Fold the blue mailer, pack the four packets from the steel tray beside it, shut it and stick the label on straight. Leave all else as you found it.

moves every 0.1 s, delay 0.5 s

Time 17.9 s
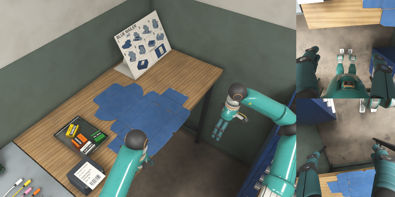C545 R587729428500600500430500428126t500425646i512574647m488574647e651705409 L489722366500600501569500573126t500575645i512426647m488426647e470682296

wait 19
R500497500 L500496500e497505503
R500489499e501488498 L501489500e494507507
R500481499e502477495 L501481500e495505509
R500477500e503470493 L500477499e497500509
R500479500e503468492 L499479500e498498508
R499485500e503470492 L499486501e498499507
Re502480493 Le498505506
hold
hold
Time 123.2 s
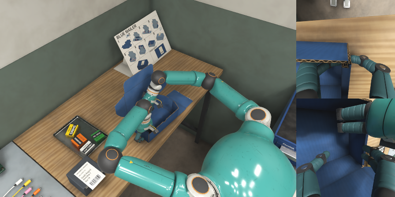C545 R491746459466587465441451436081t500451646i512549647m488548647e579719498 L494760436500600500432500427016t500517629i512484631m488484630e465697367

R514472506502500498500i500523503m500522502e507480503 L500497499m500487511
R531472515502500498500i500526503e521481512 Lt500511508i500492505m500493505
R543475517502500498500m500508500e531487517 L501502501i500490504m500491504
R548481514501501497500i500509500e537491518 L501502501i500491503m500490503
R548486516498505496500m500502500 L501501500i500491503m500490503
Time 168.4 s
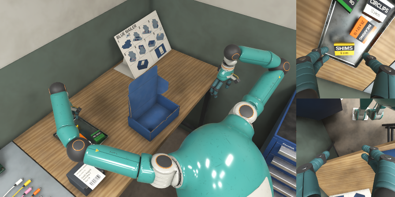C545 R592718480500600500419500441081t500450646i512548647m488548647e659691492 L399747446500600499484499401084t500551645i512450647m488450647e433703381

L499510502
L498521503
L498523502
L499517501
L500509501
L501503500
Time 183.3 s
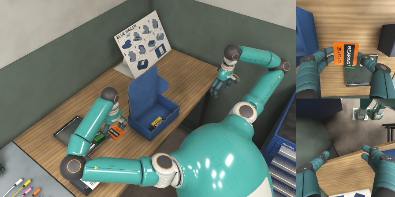C545 R592718480500600500419500441081t500450646i512548647m488548647e659690492 L466731425499600500433500426053t500536645i512465646m488465647e435694361

L537501539e517493557
L536502541e522493555
L535503541e524497552
L532507540e525500546
L528518535
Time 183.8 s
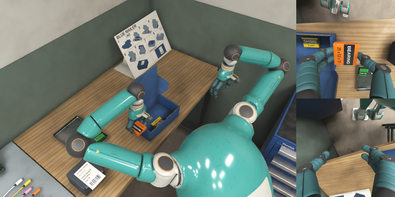C545 R592718480500600500419500441081t500450646i512548647m488548647e659690492 L488729432500600500433500426053t500536645i512465646m488465647e436690379

L523530528
L515540518
L507544509
L502535503
L500521500
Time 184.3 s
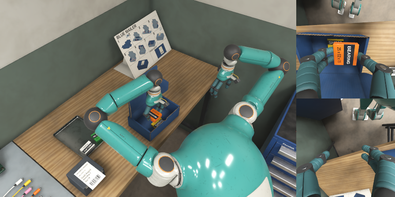C545 R592718480500600500419500441081t500450646i512548647m488548647e659690492 L507732454500600500433500426053t500536645i512465646m488465647e447688408

L499509499
hold
L500500500
hold
hold
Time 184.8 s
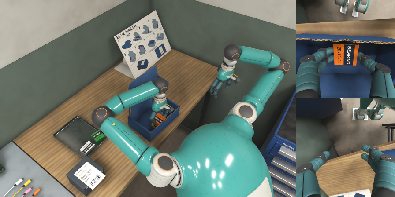C545 R592718480500600500419500441081t500450646i512548647m488548647e659691492 L512752461500600500433500426053t500536645i512465646m488465647e451699418

hold
Lt500495499i500504499m500504499
Lt500499500i500501500m500501500
Lt500501500i500498500m500498500
Lt500503500i500497500m500497500
Lt500504500i500496500m500496500
Lt500507500i500494500m500493500
hold
Lm500496500
Lt500501500
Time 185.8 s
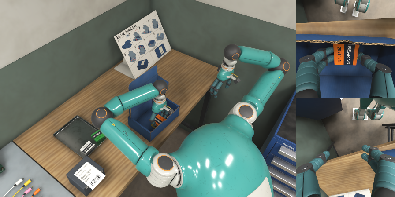C545 R592718480500600500419500441081t500450646i512548647m488548647e659691492 L512753461500600500433500426056t500537646i512463647m488464647e451700418

hold
L500496500
L500490500e502491499
L500479499
L499467499
L495460494
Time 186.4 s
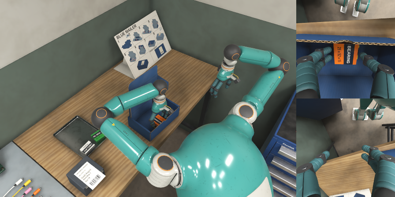C545 R592718480500600500419500441081t500450646i512548647m488548647e659691492 L512753461500600500433500426070t500544645i512457646m488457647e451700418

L489460486
L481469477500498501500
L474481469499495501500e482488465
L469490463499493500500
L467495460500492500500
